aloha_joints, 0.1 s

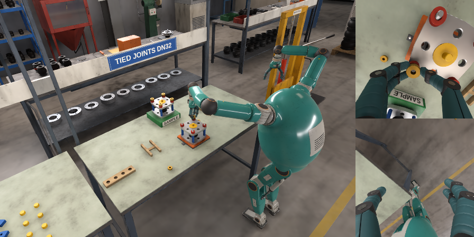R joints 29 124 -3 111 123 -86 155, 366 -412 221, 0 0 -100, -66 -75 1, 121, tips 0 -70 145, 12 68 146, -12 68 147. L joints 116 89 -96 98 -73 83 142, 486 375 142, 0 -1 -100, -36 93 -1, 19, tips 0 17 145, 12 -18 146, -12 -19 147. Torso joints 440. Base. Camera -565 1326 1111, 65 -50 -57, -63 -77 -5
[2.030, 1.560, -1.679, 1.709, -1.266, 1.450, 2.473, 0.15, 0.000, 0.017, 0.145, 0.012, -0.018, 0.146, -0.012, -0.019, 0.147, 0.514, 2.156, -0.054, 1.934, 2.149, -1.508, 2.713, 0.96, 0.000, -0.070, 0.145, 0.012, 0.068, 0.146, -0.012, 0.068, 0.147, 0.440, 0.000, 0.000, 0.000]

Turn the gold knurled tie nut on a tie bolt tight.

[2.001, 1.560, -1.644, 1.709, -1.276, 1.456, 2.013, 0.02, 0.000, -0.015, 0.127, 0.012, 0.010, 0.133, -0.012, 0.009, 0.134, 0.510, 2.155, -0.051, 1.934, 2.149, -1.507, 2.713, 0.95, 0.000, -0.069, 0.145, 0.012, 0.068, 0.147, -0.012, 0.068, 0.147, 0.441, 0.000, 0.000, 0.000]
